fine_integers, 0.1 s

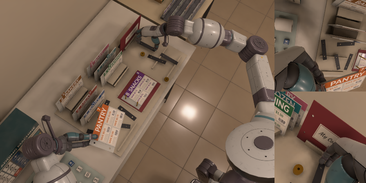R 861 -315 40, 0 0 -100, 98 20 0, 83, tips 21 7 153, 30 109 155, 6 113 154. L 678 307 214, -57 -79 -23, -23 -12 97, 0, tips 21 -47 153, 30 -67 155, 6 -68 155. Base. Camera 413 494 1386, 20 -37 -91, -76 -64 9
86126,-31495,3955,-19852,-24312,2,8330,2141,734,15332,2975,10916,15461,576,11290,15438,67844,30712,21388,16967,-6577,-3639,0,2119,-4716,15334,3025,-6720,15471,595,-6786,15454,0,0,0

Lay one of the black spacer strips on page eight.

84678,-28499,5955,-19958,-24225,1,6832,2217,1849,15321,2973,10305,15478,548,10804,15425,67776,30749,21417,16958,-6581,-3626,0,2034,-5821,14995,2947,-6053,15236,625,-6310,15245,12,-9,0
